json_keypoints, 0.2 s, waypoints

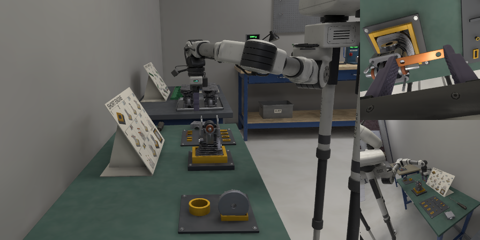R 662 -60 1030, 1 -1 -100, -1 -100 1, 67. Base. Camera 666 1247 1290, 5 -97 -23, -100 -4 -4
{"arm": {"points": [660.9, -58.7, 1149.9, 662.9, -16.1, 1029.5, 661.9, -103.5, 1030.2]}, "base": [0.0, 0.0, 0.000]}

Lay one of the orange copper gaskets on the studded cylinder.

{"arm": {"points": [650.6, -7.6, 1157.8, 652.1, 34.0, 1037.5, 651.1, -50.8, 1038.1]}, "base": [0.0, -0.1, 0.000]}
